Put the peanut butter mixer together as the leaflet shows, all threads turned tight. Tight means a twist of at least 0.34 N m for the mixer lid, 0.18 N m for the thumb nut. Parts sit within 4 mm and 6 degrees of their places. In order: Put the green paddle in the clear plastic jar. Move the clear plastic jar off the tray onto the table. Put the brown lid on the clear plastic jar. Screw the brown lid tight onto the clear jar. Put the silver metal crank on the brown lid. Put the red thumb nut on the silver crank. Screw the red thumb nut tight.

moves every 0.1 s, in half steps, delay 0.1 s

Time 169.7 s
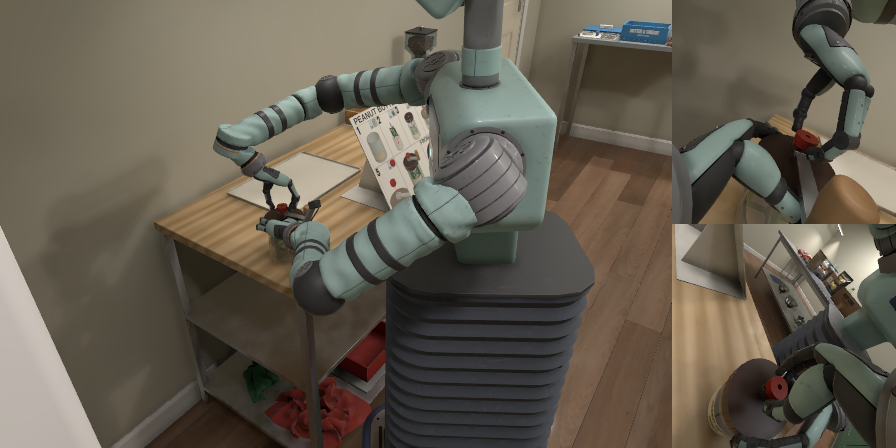C532 R459660529500600500599500490032t512517604i520562605m506562605e494603568 L459671527507537592600501492081t513517599i518408602m504409604e488634415

R503498498502502499500
Rt500504500i500496500m500495500
R502498499500504500500t500503500i500496500m500495500
R502496499500512500500t500503501
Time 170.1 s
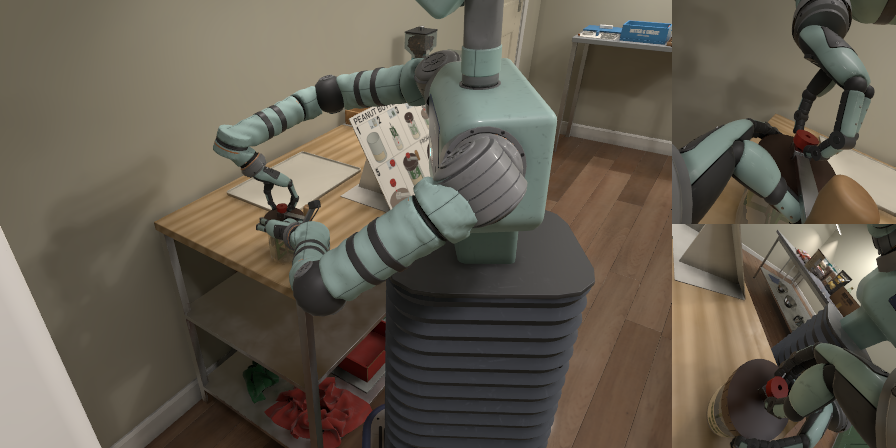C532 R460660529500600501599500489024t512520604i520557605m506557605e494603568 L459671527507537592600501492081t513517599i518408602m504409604e488634415

R502496499500520500500t501502500i500499500m500498499
R502498499501526502500t502513497i499495499m499494497
R502498499501534502500t503522492i498491497m499489495
R502498499500558500500i498490497
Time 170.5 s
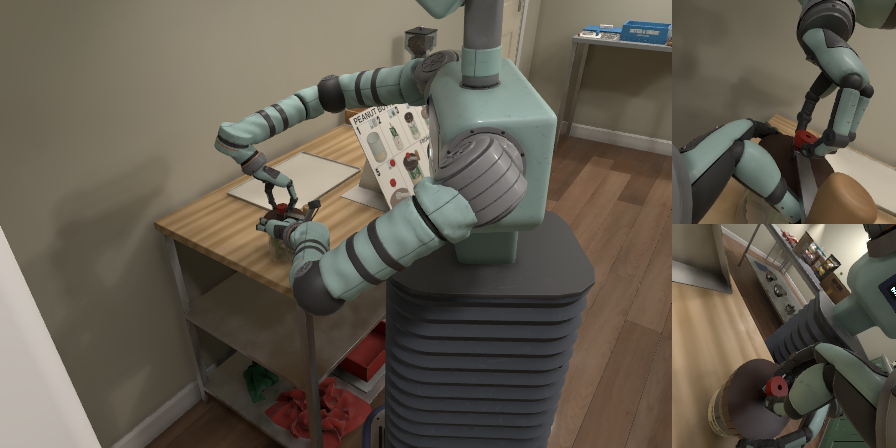C532 R460660529500600501595501469020t513523604i520556605m505556605e496604571 L459671527508537592600501492081t513517599i518408602m504409604e488634415

R501498497498584501500t502521493i498489497m500488496
R502498499498602501500i499488497
R503498501500612500500t502521493
R502498499500616500500t502520493i499490497m499489496
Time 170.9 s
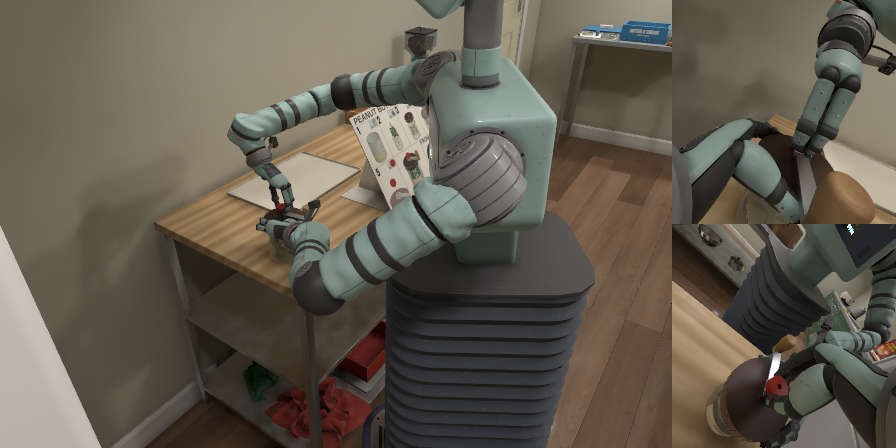C532 R460660529500600501549501413019t512523604i521555605m506555605e507606583 L459671527508537592600501492081t513517599i518408602m504409604e488634415

R502498499499618503500t502518494i498491497m499490496
R502498499499618503500t502516495i498492498m499491497
R502498499499616503500t502514496i498493498m500492497
R502498499499612503500i499493498m500493497
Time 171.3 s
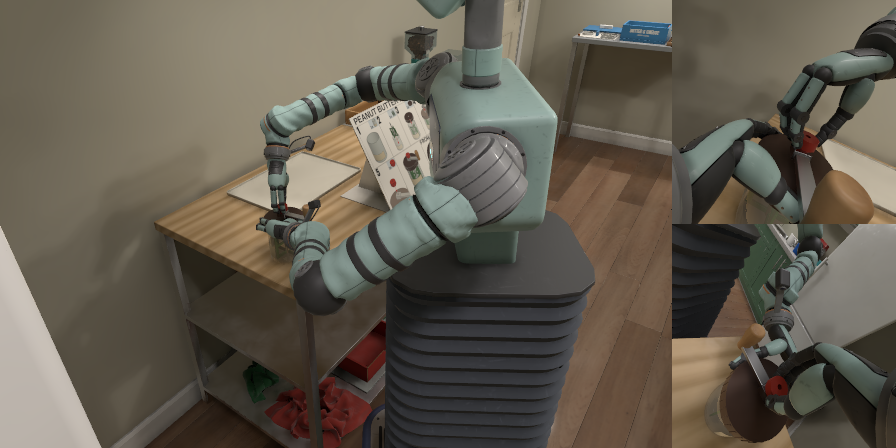C532 R460660529500600502464502407020t513523604i520556605m505555605e522603594 L459671527507537592600501492081t513517599i518408602m504409604e488634415

R503500498500608500500t501513496
R502500496500606500500i499493498
R501498497499610503500m499493498
R499498498499614503500t501515496
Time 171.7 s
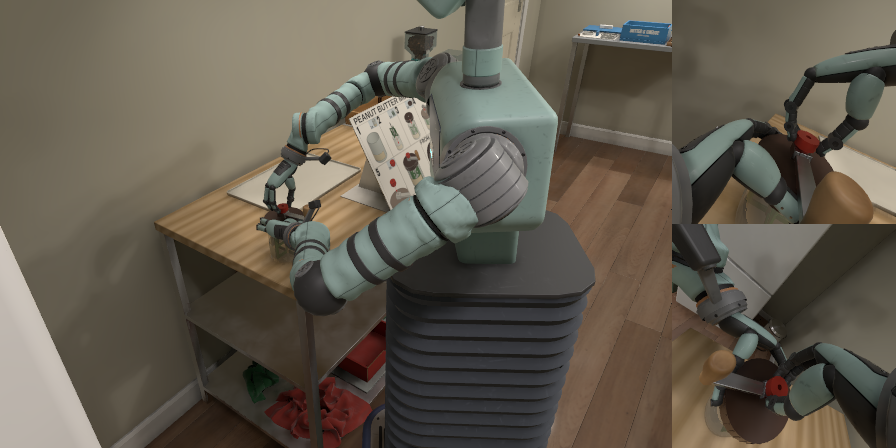C532 R460660529502600501412502453020t512522604i520555605m506555605e526603596 L460671527507537592600501492081t512517599i518408602m504409604e488634415

R499498498501618502500t502517495i499492498m500492497
R502498499503618501500m500492497
R501498497503616501500
R501496497504582502500
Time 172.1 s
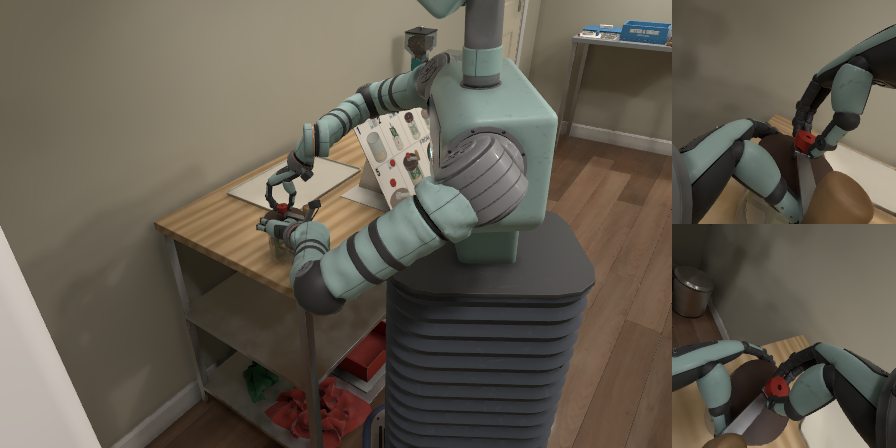C532 R460660529501600499412502548020t512522604i521555605m505555605e516618584 L459671527508537592600501492081t513517599i518408602m504409604e488634415

R501496497504534502500
hold
Rt503515496i498493498
hold
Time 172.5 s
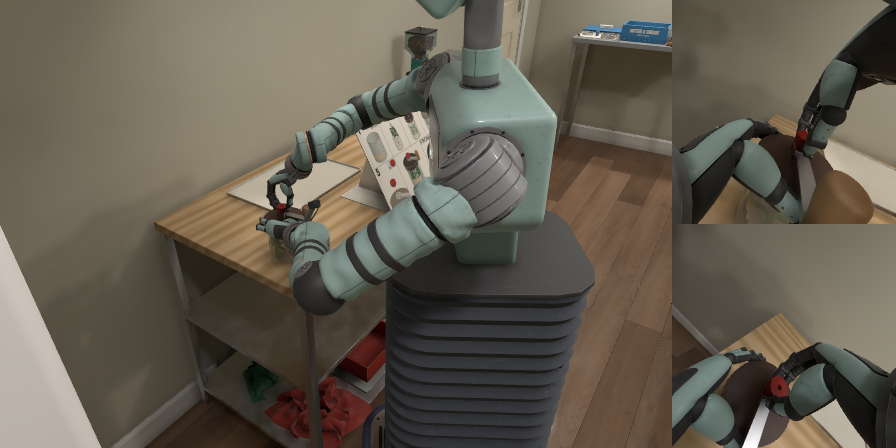C532 R460660529500600500421500561020t512522604i520555605m505555605e513620581 L459671527508537592600501492081t513517599i518408602m504409604e488634415

hold
Rt501510498i499496499m500495499
R501498497502498499500t500502500i500499500m500499500
R501498497502492499500t500499500i500501500m500501500
